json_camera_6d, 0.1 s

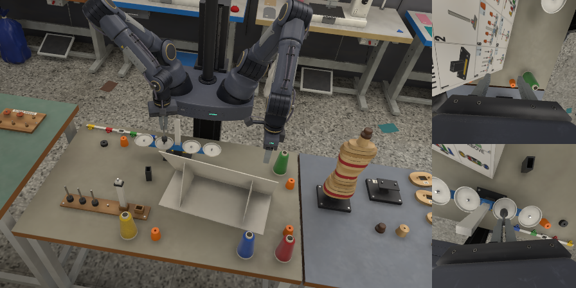R -220 -73 1385, -6 71 70, -97 12 -21, 6. L 186 34 1215, -6 71 70, 15 -69 71, 60. Base. Camera 1099, 6 -71 -70
{"right": {"position": [-0.220, -0.073, 1.385], "rotation": [0.230, 0.690, -0.686, -0.971, 0.117, -0.207], "gripper": 0.006}, "left": {"position": [0.186, 0.034, 1.215], "rotation": [-0.987, -0.147, 0.060, 0.146, -0.687, 0.712], "gripper": 0.060}, "base": [0.000, 0.000, 0.000]}

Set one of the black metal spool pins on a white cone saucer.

{"right": {"position": [-0.220, -0.071, 1.387], "rotation": [0.230, 0.690, -0.686, -0.971, 0.117, -0.207], "gripper": 0.000}, "left": {"position": [0.186, 0.034, 1.215], "rotation": [-0.987, -0.147, 0.060, 0.146, -0.688, 0.711], "gripper": 0.060}, "base": [0.000, 0.000, 0.000]}
